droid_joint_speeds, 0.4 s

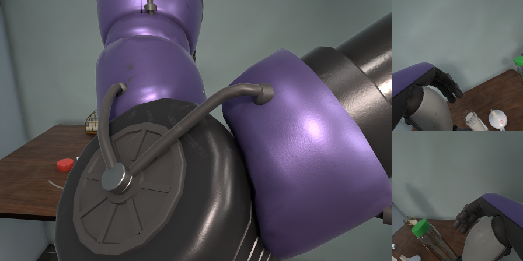R joints -16 5 -9 124 17 -36 59, 645 -142 130, 46 78 -42, 86 -51 0, 86, tips 26 26 218, 41 138 219, 11 137 219, -17 70 116, -38 68 105. L joints 38 40 -21 114 63 -76 1, 756 282 320, 11 -20 -97, -76 61 -21, 86, tips 26 -26 217, 41 -138 219, 11 -138 219, -17 -70 116, -37 -68 104. Torso joints 491. Camera 172 771 451, 69 -63 -36, -67 -74 2

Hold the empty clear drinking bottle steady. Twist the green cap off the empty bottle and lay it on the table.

[0.00, 0.00, 0.00, 0.00, 0.00, 0.00, 0.00, 0.48, 0.000, 0.000, 0.000, 0.000, 0.000, 0.000, 0.000, 0.000, 0.000, 0.000, 0.000, 0.000, 0.000, 0.000, 0.000, 0.59, -0.31, -0.57, -0.38, 0.26, -0.38, -1.04, 0.49, 0.000, 0.000, 0.000, 0.000, 0.000, 0.000, 0.000, 0.000, 0.000, 0.000, 0.000, 0.000, 0.000, 0.000, 0.000, -0.001]
